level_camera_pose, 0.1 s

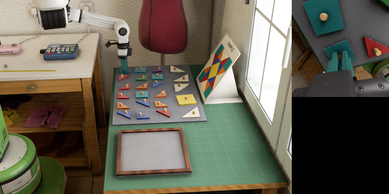R -143 885 1832, 0 100 0, -11 0 -99, 11. Base. Camera 1652, -1 51 86, 100 3 0
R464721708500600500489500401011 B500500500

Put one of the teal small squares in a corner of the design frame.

R464717708500600500489500401000
